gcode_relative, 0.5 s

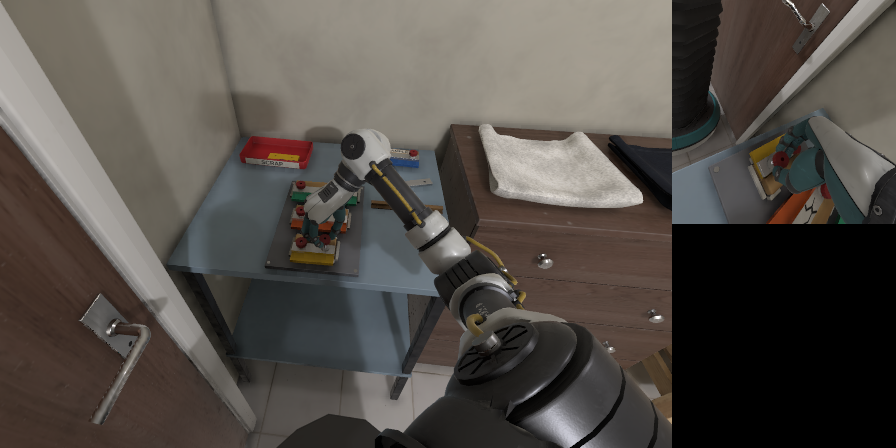R 449 -351 73, 0 0 -100, 22 98 0, 18, tips 14 31 124, 23 64 125, 6 64 125, -10 43 56, -22 42 51. Base. Head -39 44. Camera 69 -57 611, 53 -45 -72, -63 -77 2

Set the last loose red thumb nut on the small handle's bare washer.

G91 G1 X-0.7 Y-0.1 Z-12.0 A0.0 B0.0 C0.0 S2.8
